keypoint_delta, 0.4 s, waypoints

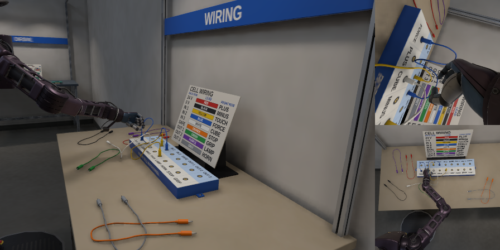R -203 348 1258, 84 47 -27, 31 0 95, 12, tips 14 22 91, 14 57 91, 5 36 62, -8 34 56, -18 33 50. Base. Camera 481, 1 25 97, 100 -3 0

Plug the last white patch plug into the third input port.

R476453519440577520450568525t500500500i500500500m500500500r500500500l500500500 B500500500
